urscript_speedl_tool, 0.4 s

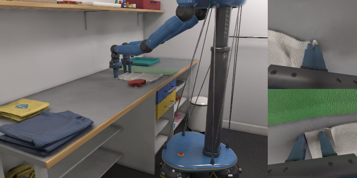R -65 459 2060, 6 100 -3, 89 -7 -46, 36. L -155 456 1874, 0 100 0, -89 0 46, 4. Base. Camera 1273, -1 29 96, 100 2 0

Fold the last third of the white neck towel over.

speedl(in_tool([0.000, 0.017, 0.001, -0.09, 0.00, 0.00]), a=5) # right
rq_move(184) # right
speedl(in_tool([0.000, 0.000, 0.000, 0.00, 0.00, 0.00]), a=5) # left
rq_move(255) # left
set_base([0.000, 0.000, 0.000])
